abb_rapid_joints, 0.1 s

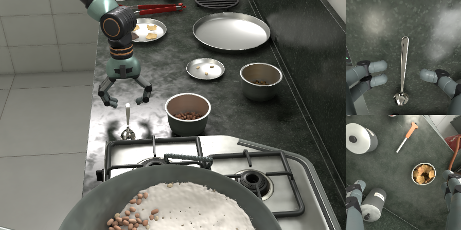R joints 57 0 58 0 -115 -90, 657 -237 323, 0 0 -100, 0 100 0, 126, tips 0 -75 146, 12 74 147, -12 74 147. L joints -27 60 79 74 -53 -150, 307 573 32, 12 -9 -99, 70 72 2, 48, tips 0 33 130, 12 -32 130, -12 -32 130. Torso joints 888. Camera 1049 -93 800, -51 59 -63, 76 65 0
T_ROB_R: MoveAbsJ [57.4,0.1,58.0,0.1,-115.4,-90.0], vmax, fine, tool0;
T_ROB_R: g_MoveTo 126.1;
T_ROB_R: Set_thumb [0.0,-74.9,145.6];
T_ROB_R: Set_index [11.5,73.6,146.7];
T_ROB_R: Set_middle [-11.5,73.6,146.7];
T_ROB_L: MoveAbsJ [-26.7,60.2,79.1,73.7,-52.7,-149.9], vmax, fine, tool0;
T_ROB_L: g_MoveTo 48.1;
T_ROB_L: Set_thumb [0.0,33.3,129.6];
T_ROB_L: Set_index [11.5,-31.8,130.4];
T_ROB_L: Set_middle [-11.5,-32.1,130.3];
Set_torso [888.0];

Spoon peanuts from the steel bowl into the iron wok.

T_ROB_R: MoveAbsJ [57.4,0.0,58.0,0.0,-115.4,-90.0], vmax, fine, tool0;
T_ROB_L: MoveAbsJ [-25.3,58.7,77.9,72.6,-53.5,-150.8], vmax, fine, tool0;
T_ROB_L: g_MoveTo 46.3;
T_ROB_L: Set_thumb [0.0,31.3,129.6];
T_ROB_L: Set_index [11.5,-29.9,130.5];
T_ROB_L: Set_middle [-11.5,-30.2,130.3];
